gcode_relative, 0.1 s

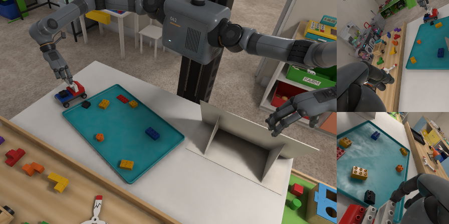R 569 -353 890, 0 1 -100, 26 97 1, 38, tips 17 9 124, 27 82 125, 6 45 63, -14 43 56. L 462 560 1161, 0 0 -100, -62 78 0, 96, tips 17 13 122, 29 -106 123, 6 -107 125, -18 -107 121. Base. Camera 1008 502 1607, -59 -36 -72, -59 80 8

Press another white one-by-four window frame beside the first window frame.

T1 G91 G1 X0.0 Y0.3 Z-8.0 A0.0 B0.0 C0.0 S22.4
